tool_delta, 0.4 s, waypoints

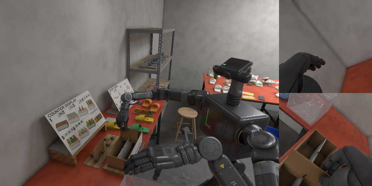R -89 676 924, 4 100 -2, -25 -1 -97, 0, tips 16 42 123, 21 55 124, 3 54 122, -10 40 66, -21 39 59. L 14 441 375, -57 82 -5, 82 57 7, 96, tips 15 12 123, 21 -106 124, 4 -106 125, -13 -107 122, -28 -104 102. Base. Camera 867, 1 40 92, 100 -2 0

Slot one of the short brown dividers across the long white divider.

R500500510500500500500t502515494i499492497m501494497r500500500l500500501 L500500500500500500500 B500500500
